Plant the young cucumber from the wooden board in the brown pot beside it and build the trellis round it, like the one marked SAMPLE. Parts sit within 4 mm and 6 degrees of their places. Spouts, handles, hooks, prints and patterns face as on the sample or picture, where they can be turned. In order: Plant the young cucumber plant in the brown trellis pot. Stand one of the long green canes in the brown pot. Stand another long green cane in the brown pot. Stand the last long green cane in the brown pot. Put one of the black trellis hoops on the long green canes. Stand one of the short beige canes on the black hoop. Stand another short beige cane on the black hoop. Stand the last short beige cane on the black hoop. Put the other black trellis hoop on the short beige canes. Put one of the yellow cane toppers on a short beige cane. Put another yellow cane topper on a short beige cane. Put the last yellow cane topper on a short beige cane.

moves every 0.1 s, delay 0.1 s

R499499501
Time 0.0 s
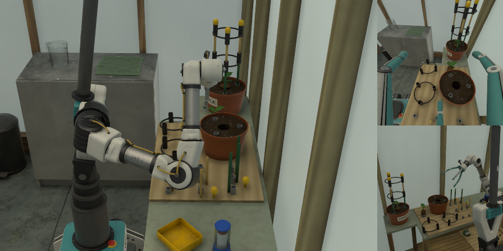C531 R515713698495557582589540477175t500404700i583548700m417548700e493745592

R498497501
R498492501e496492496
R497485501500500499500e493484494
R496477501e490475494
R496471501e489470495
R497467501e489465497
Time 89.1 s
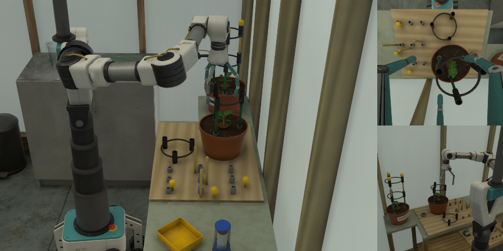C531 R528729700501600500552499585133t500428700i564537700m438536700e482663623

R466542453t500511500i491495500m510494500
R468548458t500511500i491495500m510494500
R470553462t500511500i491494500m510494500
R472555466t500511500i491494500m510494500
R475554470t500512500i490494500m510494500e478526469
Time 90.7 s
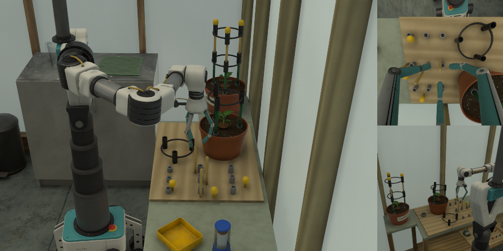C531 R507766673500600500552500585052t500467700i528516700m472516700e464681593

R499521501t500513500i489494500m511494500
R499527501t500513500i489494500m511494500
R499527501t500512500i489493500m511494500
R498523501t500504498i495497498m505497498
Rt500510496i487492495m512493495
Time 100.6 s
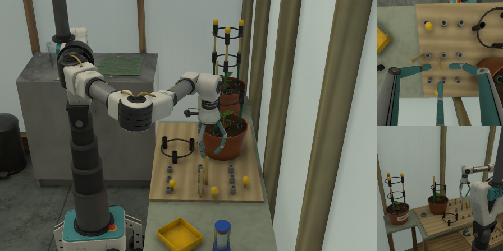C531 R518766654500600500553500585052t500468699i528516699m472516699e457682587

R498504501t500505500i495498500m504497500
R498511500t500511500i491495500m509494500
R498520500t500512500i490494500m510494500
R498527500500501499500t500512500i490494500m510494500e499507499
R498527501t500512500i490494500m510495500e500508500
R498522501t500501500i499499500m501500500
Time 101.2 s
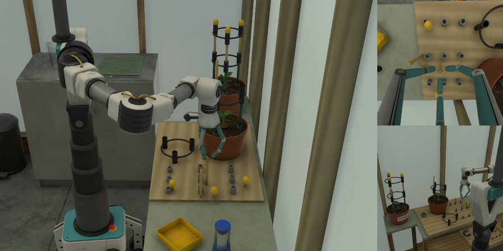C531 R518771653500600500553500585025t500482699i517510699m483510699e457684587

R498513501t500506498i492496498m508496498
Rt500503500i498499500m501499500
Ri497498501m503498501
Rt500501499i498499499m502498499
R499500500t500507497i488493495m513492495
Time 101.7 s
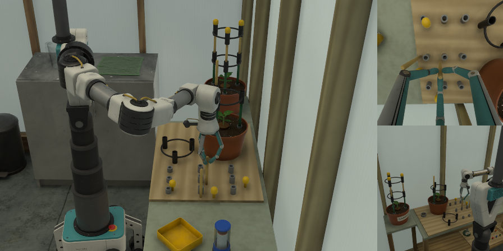C531 R518777653500600500554500584011t500490699i510506699m489507699e457686587

Rt500514494i481489491m520488490
Rt500516494i480489491m521488490
R499498501m521489490
R499492502t500515494i480490491m521488490
R500484503
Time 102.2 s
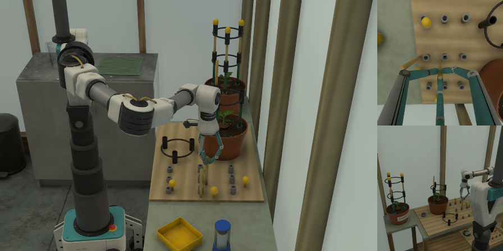C531 R518778653500600500554500584006t500491698i508504698m491505698e457686587

R503472506
R507460510
R513450516
R517443521
R521440526500501500500
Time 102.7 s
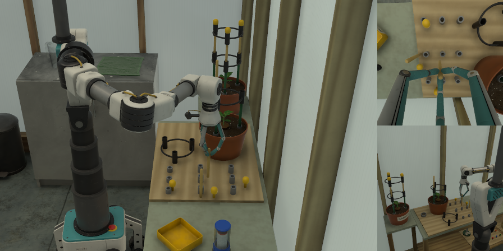C531 R520767655501600500554500584006t500491698i508505698m491505698e459682588

R522439529e522473525
R524440531e524471530
R525440533
R525442534500501500500
R526442536500501500500
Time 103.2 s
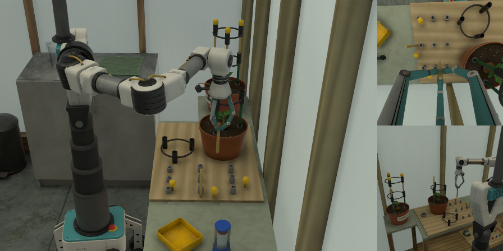C531 R530743666500600500555500584006t500491698i508505698m491505698e468672599

R525443537
R525445539
R525446541500501500500e520472548
R525448543e518473551
R524450546500501499500
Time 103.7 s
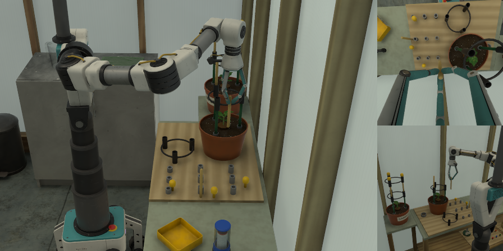C531 R541721680500600500556500583006t500491698i508505698m491505698e478662616

R523454549i479490491m522487489
R522460554
R520466558500501499500
R517475558
R513482553
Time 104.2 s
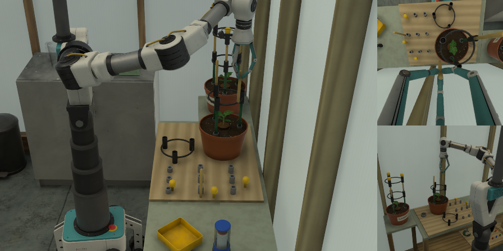C531 R552704700500600500557500582006t500491698i508505698m491505698e485653641

R509489543
R506493531e501495541
R503497519
R501498509
hold
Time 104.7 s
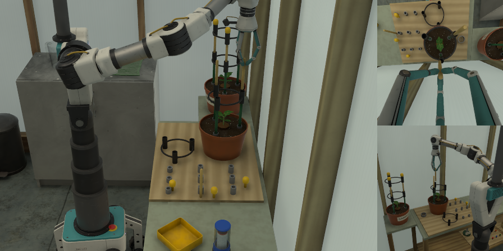C531 R557699716500600500557500582006t500491698i508505698m491505698e486650661

hold
hold
Ri480491492
R498500501i479490491m523486488
R498504501501500500500
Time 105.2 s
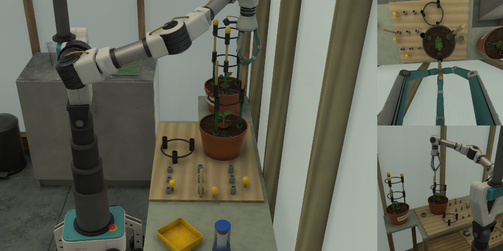C531 R557699717501600500557499582006t500492698i508505698m491505698e486650661

R497508501502500500500
R497511500
R497512501
R497512501
R497512501t500515494i478490491m524486488
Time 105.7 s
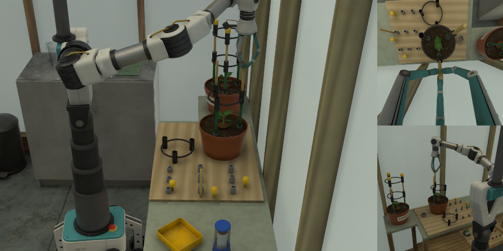C531 R557703717501600502557498582006t500492698i508505698m491505698e487652658

R497513500
R497514500
R497517500
R498521500
R499525500t500515494i478487489m522487490
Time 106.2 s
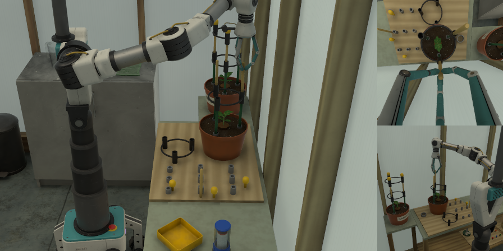C531 R556706716502600502557497582006t500492697i508505698m491505697e487654656

R500526499
R501522499
R500518500
hold
hold
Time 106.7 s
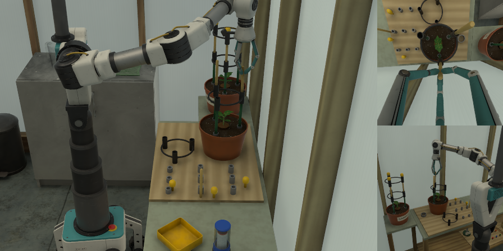C531 R556710716502600503557497582006t500492697i508504697m491505697e488656654

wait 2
R500509501t500508497i489494496m511494496
R500506501t500499500i500500501m500500501
R500502501i501500500m499500500
R499499501t500499500i501501500m499500500
R498494501t500498500i501501499m499501499
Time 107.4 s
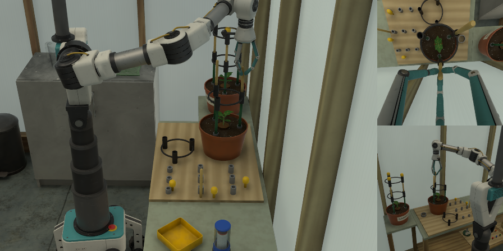C531 R556711716501600502557498582009t500490697i510505698m490505698e488657654

Rt500498500i501501500m498501500
R497489501t500490501i508505501m492505501
R497484501t500484502i513508502m486508502e497491504
R496476498t500483502i514509502m486509502e496486503
R493471494i509506501m491506501
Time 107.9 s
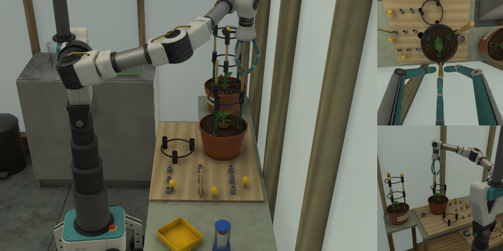C531 R556708716501600502557498582030t500479698i519510699m482510698e488655655

R488473486m496503500
R483480477t500498500i502501500m498501500
R479491469
R476500464
R473511458
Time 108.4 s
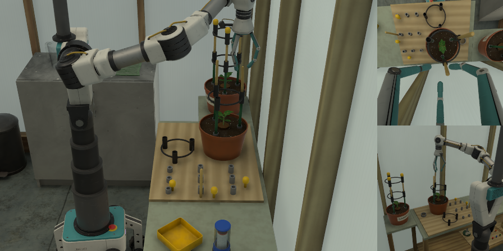C531 R552700710501600502557498582052t500468699i528516700m472516699e485650647

R471520454e487512438
R471529450e485517437
R471535449499500501500e482519439
R472540450e481522443
R473543452
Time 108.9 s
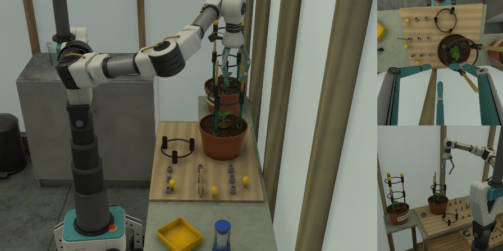C531 R541708691501600502557498582052t500468699i528516700m472516699e480655623

R474544453
R475545454
R476546454499500501500
R476547455
R477548455
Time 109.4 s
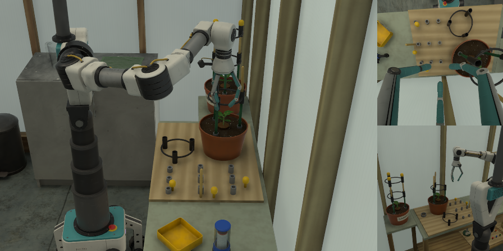C531 R531726671501600501557499582052t500468699i528516700m472516699e470665602

R477548455e468524461
R477548455e466521463
R477547455499500500500
R476547455
R477546456
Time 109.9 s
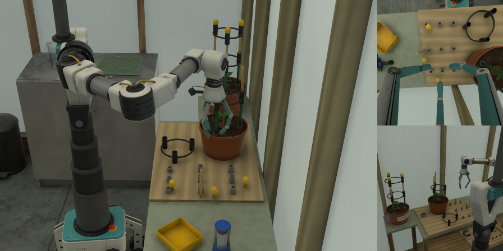C531 R522746653500600501557499582052t500468699i528516700m472516699e457674587

R478543458
R480538463
R484529471
R487521479
R492511488
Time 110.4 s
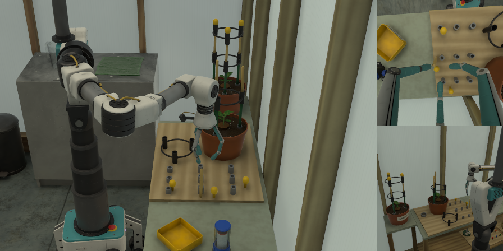C531 R513763637500600500557500582052t500468699i528516700m472516699e444681578

hold
hold
hold
hold
R499505501t500505500i495497500m505497500
R499511501t500511500i490494500m509494500
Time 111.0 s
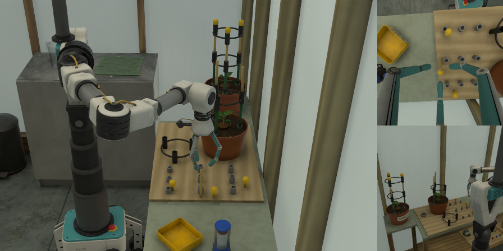C531 R512766633500600500557500582052t500468699i528516700m472516699e441682576

R499521500t500512500i489494500m510494500
R499527500t500512500i489494500m510494500
R499527500t500512500i489494500m510494500
R499522501t500502500i497498499m503498500
R499513501t500508497i489493495m511494496
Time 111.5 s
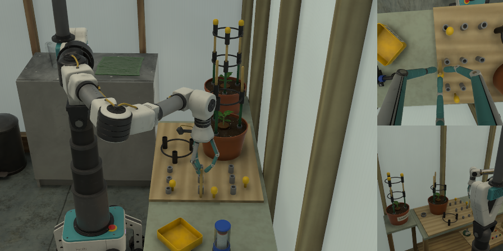C531 R512774633500600500557500582017t500486699i512508700m487508699e442685577

Rt500503500i498498500m503498500
R499502501500500500500t500506499i494496499m506496498
Rt500511496i485492494m514492494
Rt500517493i477487489m522487489
hold
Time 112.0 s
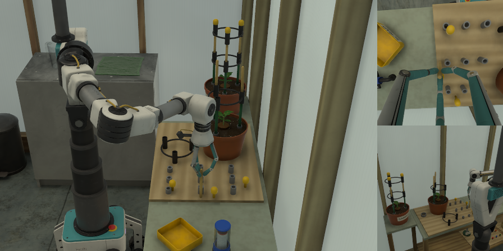C531 R512777633500600500557500582007t500490699i508505699m491505698e442686577

hold
R498499500
R499493500
R499485501e499492499
R500472503
R500460506
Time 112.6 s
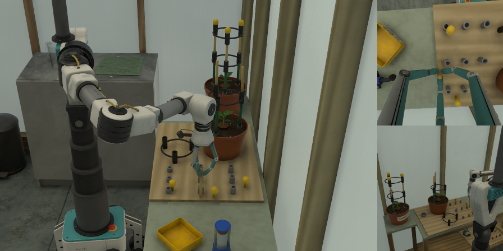C531 R512776633500600500557500582006t500490698i507504698m492505698e442685577

R501448511
R503441517
R505438525499501500500
R507438531
R508440537
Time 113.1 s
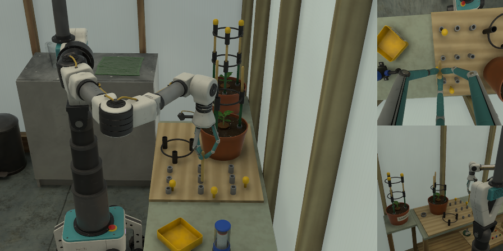C531 R513757638500600500557500582006t500490698i507504698m492505698e444680578

R509443541500501501500e528477522
R509445544t500515494i478489489e529475525
R510447546e530473529
R510449548500501500500
R510449549
